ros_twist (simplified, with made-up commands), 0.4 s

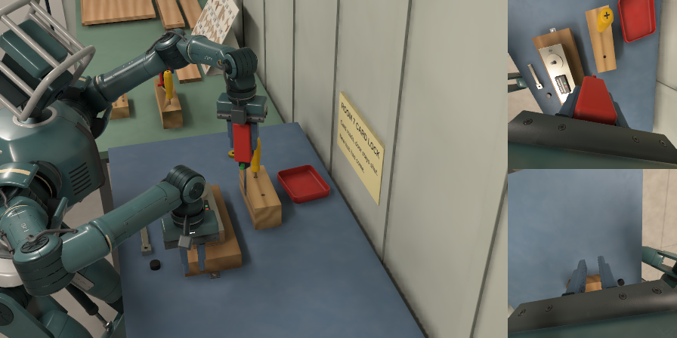R 417 -274 993, 0 1 -100, -96 -29 0, 22. L 506 42 1101, 0 0 -100, 99 -17 0, 42. Base. Camera 622 -1318 1932, -6 83 -55, 100 5 -2

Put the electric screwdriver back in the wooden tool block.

right_twist: {linear: {x: 0.000, y: 0.000, z: 0.000}, angular: {x: 0.00, y: 0.00, z: 0.00}}
right_gripper: {position: 0.022}
left_twist: {linear: {x: 0.048, y: 0.068, z: -0.009}, angular: {x: 0.01, y: 0.01, z: -1.48}}
left_gripper: {position: 0.032}
cmd_vel: {linear: {x: 0.000, y: 0.000}, angular: {z: 0.000}}
